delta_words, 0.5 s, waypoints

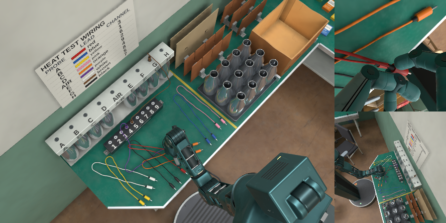R 84 1460 379, 41 88 -25, 74 -48 -47, 22, tips 0 30 106, 13 8 135, -11 7 136. Base. Camera 1505, 1 92 39, 100 -1 0

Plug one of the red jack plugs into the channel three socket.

R left 52 up 36 away 94 tipaway 19 cw 2 tipleft 26 close 15t500500500i492495494m511494492 B500500500
